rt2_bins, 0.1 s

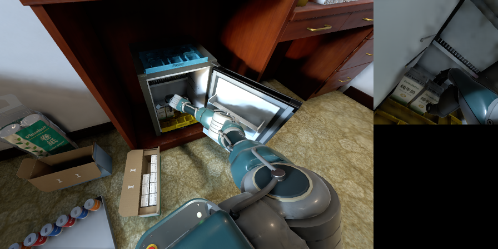R 756 -297 275, 26 -3 -96, 95 -19 26, 53, tips 15 13 125, 24 80 126, 6 81 126, -10 39 65, -22 39 59. Base. Head -32 52. Camera 117 -42 939, 52 -32 -79, -53 -85 0

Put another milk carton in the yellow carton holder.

0 128 128 135 128 128 128 116 128 128 128 128 128 128 128 128 128 128 128 128 128 128 128 128 128 128 128 128
